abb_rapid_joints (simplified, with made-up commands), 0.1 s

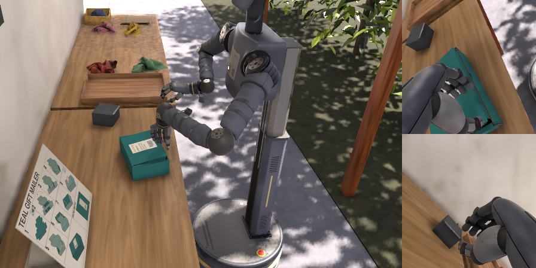R joints 19 60 -85 137 -53 -91 89, 386 -231 186, 63 -24 -74, 77 2 64, 16, tips 15 31 124, 21 63 125, 4 63 125, -13 63 121, -28 65 109. L joints 52 45 -74 110 74 -59 -20, 420 94 138, -7 10 -99, -18 98 11, 49, tips 15 -15 125, 21 -79 126, 4 -79 126, -12 -79 122, -27 -82 109. Torso joints 810. Base. Camera 562 1480 1062, -18 -83 -53, -98 18 5
T_ROB_R: MoveAbsJ [19.4,59.6,-84.6,137.2,-53.4,-90.6,89.2], v10, fine, tool0;
T_ROB_R: g_MoveTo 16.4;
T_ROB_R: Set_thumb [15.1,31.1,124.0];
T_ROB_R: Set_index [21.2,62.5,125.3];
T_ROB_R: Set_middle [3.8,62.6,125.3];
T_ROB_R: Set_ring [-12.7,62.5,121.3];
T_ROB_R: Set_little [-27.8,65.1,109.2];
T_ROB_L: MoveAbsJ [52.1,44.8,-74.2,110.1,74.2,-59.5,-20.3], v10, fine, tool0;
T_ROB_L: g_MoveTo 48.7;
T_ROB_L: Set_thumb [14.6,-15.0,124.6];
T_ROB_L: Set_index [21.4,-78.6,125.9];
T_ROB_L: Set_middle [4.1,-79.0,125.5];
T_ROB_L: Set_ring [-12.3,-79.2,121.7];
T_ROB_L: Set_little [-27.3,-81.6,108.9];
Set_torso [809.5];
Set_base [0.0,0.0,0.0];

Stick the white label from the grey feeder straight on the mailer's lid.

T_ROB_R: Set_thumb [15.2,31.2,124.1];
T_ROB_R: Set_index [21.2,62.1,126.1];
T_ROB_R: Set_middle [3.9,63.0,125.5];
T_ROB_R: Set_ring [-12.7,62.6,121.3];
T_ROB_R: Set_little [-27.8,65.2,109.2];
T_ROB_L: MoveAbsJ [56.6,37.1,-74.5,98.8,75.9,-65.5,-20.6], v500, fine, tool0;
T_ROB_L: g_MoveTo 49.8;
T_ROB_L: Set_thumb [14.8,-14.2,124.6];
T_ROB_L: Set_index [21.4,-79.0,125.9];
T_ROB_L: Set_middle [4.2,-79.4,125.5];
T_ROB_L: Set_ring [-12.2,-80.0,121.7];
T_ROB_L: Set_little [-27.4,-82.2,108.7];
Set_base [-0.1,0.0,0.0];
